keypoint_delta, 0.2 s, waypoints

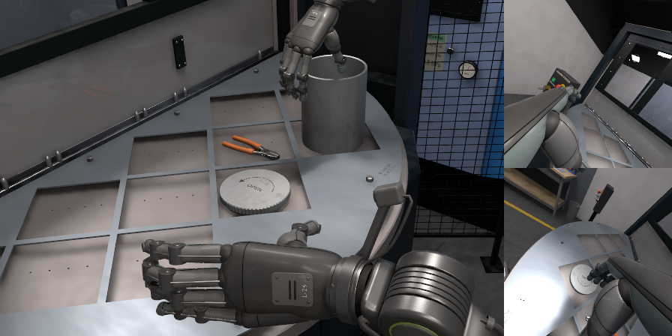R 117 518 1176, 10 99 7, -75 12 -65, 114, tips 18 -18 144, 25 115 149, 5 118 149, -15 117 145, -33 116 126. L -52 424 531, -38 31 87, 92 15 35, 114, tips 17 43 125, 25 -154 125, 5 -155 126, -15 -155 122, -37 -150 98. Camera 758, -3 53 85, 100 6 0

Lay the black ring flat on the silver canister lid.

R505488535467504509525497493t500510504i500492500m500490500r500490500l500500500 L500500500500500500500500500t500501500i500500500m500500500r500500500l500500500
